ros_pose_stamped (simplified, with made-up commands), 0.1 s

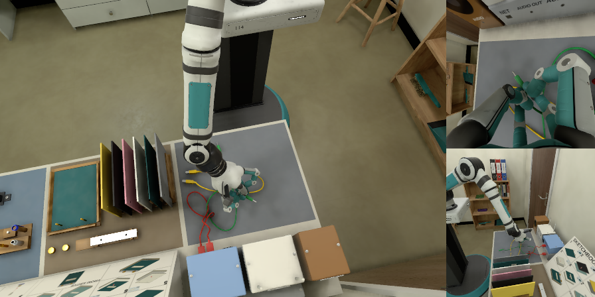R 629 -127 62, 40 46 -79, -65 -46 -60, 14, tips 0 21 118, 26 -8 108, 9 7 146, -10 9 147, -26 -9 108. Base. Camera 838 -205 927, -40 4 -91, 19 98 -4
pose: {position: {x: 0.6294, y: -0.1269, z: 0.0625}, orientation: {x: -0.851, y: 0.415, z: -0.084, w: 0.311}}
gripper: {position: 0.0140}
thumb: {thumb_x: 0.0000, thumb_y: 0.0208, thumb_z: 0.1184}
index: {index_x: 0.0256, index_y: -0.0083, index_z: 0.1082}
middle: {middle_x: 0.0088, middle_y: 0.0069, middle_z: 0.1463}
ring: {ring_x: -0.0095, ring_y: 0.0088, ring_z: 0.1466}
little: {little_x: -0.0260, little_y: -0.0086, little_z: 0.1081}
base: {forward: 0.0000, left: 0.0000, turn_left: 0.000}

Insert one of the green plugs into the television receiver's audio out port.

pose: {position: {x: 0.6430, y: -0.1260, z: 0.0594}, orientation: {x: -0.814, y: 0.486, z: -0.106, w: 0.301}}
gripper: {position: 0.0000}
thumb: {thumb_x: 0.0000, thumb_y: 0.0208, thumb_z: 0.1183}
index: {index_x: 0.0258, index_y: -0.0082, index_z: 0.1086}
middle: {middle_x: 0.0029, middle_y: 0.0077, middle_z: 0.1450}
ring: {ring_x: -0.0036, ring_y: 0.0069, ring_z: 0.1443}
little: {little_x: -0.0261, little_y: -0.0087, little_z: 0.1080}
